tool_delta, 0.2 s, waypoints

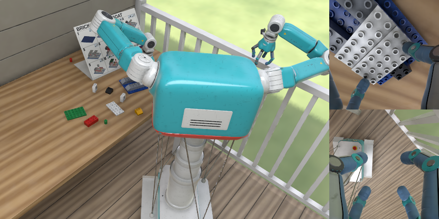R 578 861 1344, -1 99 12, 77 9 -63, 62, tips 0 -38 123, 38 0 123, 0 37 123, -38 0 123. L 3 1079 1432, 0 100 1, -52 -1 86, 67, tips 0 40 121, 96 0 108, 0 -40 121, -96 0 109. Base. Camera 1134, 7 68 73, 99 -10 0

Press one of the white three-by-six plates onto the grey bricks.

R500500500500500500499t500500500i500500500m500500500r500500500 L502499503500501501501t500500500i500500500m500500500r500500500 B500500500
